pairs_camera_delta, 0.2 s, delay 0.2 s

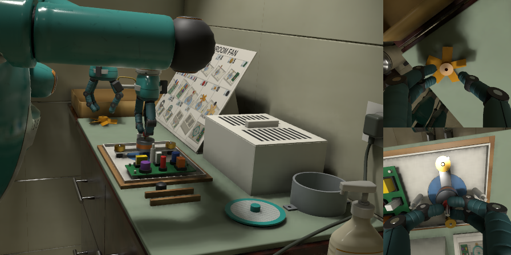R -111 16 1067, -7 97 25, -29 -26 92, 5, tips 0 -13 129, 12 8 130, -12 10 131. L -275 -63 1372, -5 97 25, 97 11 -22, 37, tips 0 28 146, 12 -26 146, -12 -26 147. Base. Camera 362, 6 -97 -25

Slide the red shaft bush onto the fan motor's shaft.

R: position x=-1 y=+9 z=+2 grip=-5 thumb thumb_x=+0 thumb_y=+2 thumb_z=-1 index index_x=+0 index_y=-1 index_z=+0 middle middle_x=+0 middle_y=-3 middle_z=-2 | L: grip=+1 thumb thumb_x=+0 thumb_y=+0 thumb_z=-1 index index_x=+0 index_y=+0 index_z=+0 middle middle_x=+0 middle_y=+0 middle_z=-1
